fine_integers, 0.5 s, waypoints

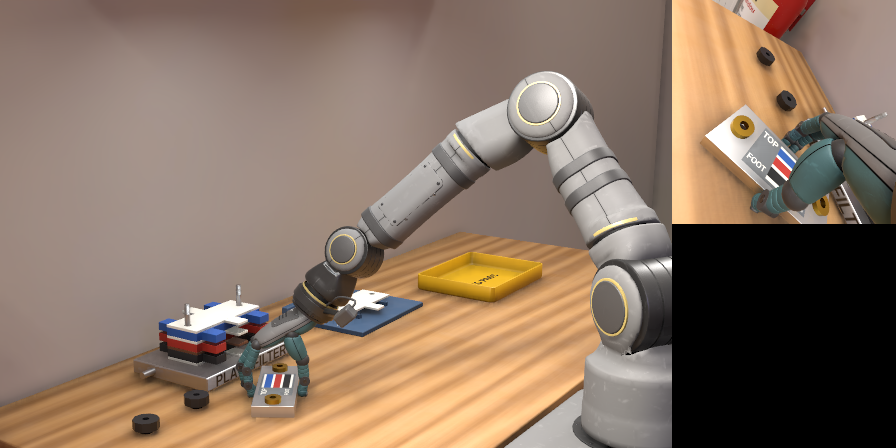R 531 88 812, 0 0 -100, 83 56 0, 56, tips 12 4 105, 17 72 105, 4 72 105. Base. Camera -313 1111 1337, 57 -79 -22, -81 -59 0
53085,8806,81248,-14702,-27736,-65,5564,1240,355,10471,1734,7170,10543,361,7188,10548,0,0,0

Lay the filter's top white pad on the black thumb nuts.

53124,8754,82812,-14700,-27732,-59,7744,1236,-553,10472,1737,8254,10548,358,8756,10450,4,-9,-1
